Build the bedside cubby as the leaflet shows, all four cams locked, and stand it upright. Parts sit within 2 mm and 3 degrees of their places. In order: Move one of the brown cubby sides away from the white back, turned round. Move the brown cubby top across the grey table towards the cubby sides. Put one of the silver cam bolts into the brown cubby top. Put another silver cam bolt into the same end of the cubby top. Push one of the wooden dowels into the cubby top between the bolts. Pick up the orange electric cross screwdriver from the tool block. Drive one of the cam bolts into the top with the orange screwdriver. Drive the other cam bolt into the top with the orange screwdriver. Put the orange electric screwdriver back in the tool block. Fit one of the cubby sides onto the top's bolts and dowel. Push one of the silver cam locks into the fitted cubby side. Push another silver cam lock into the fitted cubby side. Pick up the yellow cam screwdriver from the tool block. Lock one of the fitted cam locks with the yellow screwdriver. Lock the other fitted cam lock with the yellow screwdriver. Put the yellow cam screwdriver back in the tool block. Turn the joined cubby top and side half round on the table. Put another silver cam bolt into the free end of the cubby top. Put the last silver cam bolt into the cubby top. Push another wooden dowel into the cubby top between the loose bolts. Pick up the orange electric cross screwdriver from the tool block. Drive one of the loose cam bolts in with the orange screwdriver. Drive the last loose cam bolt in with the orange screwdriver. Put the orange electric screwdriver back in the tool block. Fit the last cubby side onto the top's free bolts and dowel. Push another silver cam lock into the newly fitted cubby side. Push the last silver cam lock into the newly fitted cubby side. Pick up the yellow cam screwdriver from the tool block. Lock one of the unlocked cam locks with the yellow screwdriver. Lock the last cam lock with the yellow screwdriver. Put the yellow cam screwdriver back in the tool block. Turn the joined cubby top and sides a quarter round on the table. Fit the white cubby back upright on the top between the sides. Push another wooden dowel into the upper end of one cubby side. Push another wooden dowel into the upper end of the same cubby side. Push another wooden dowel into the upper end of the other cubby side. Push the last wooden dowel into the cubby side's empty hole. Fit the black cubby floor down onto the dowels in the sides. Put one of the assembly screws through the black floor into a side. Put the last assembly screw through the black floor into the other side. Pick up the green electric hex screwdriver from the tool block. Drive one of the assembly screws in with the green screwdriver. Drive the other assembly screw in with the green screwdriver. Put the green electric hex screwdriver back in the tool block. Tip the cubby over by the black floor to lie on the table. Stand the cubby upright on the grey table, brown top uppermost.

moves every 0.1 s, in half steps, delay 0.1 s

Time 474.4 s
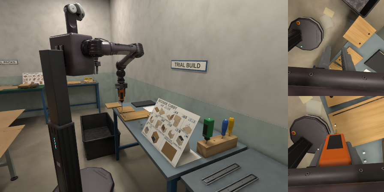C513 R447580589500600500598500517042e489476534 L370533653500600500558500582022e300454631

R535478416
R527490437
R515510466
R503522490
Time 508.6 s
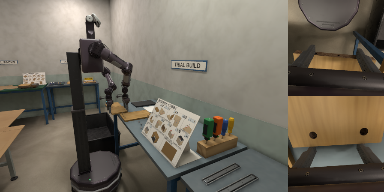C513 R449631643503600500460501592090e461515586 L406632624497600499460500592090e386533693

R493504497e494510498 L503502499
R500502500e493512495 L495500496
R506496500e496506499 L490496494501500498500
R508478501 L491478494
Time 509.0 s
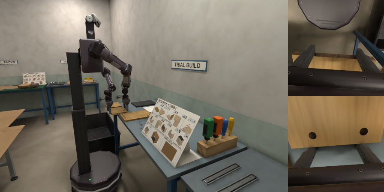C513 R449633643501600500459501591090e459517586 L406633624499600500460500592091e386534693

R504460500 L494460498e501492507
R501452498 L498454499
R499454497 L499456497
R500472496 L499472497
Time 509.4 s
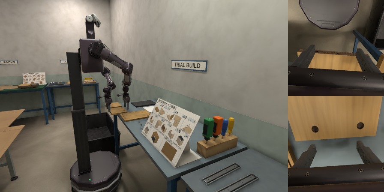C513 R450626644501600500459501591090e463514584 L405626623499600499460500592091e385532695

hold
R499498497
hold
hold
hold
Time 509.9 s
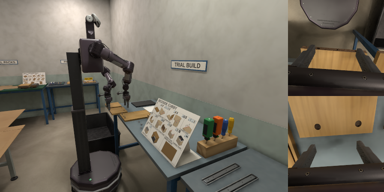C513 R451623643500600499459501591090e464512583 L405623623499600500460500592091e385532695

L500500496
L500500494
hold
hold
hold
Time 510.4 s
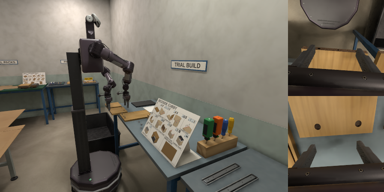C513 R451623643500600499459501591090e464512583 L405623623499600500460500592091e385532694

B500499502
B499498508
B498496517
B497495527
B496493536
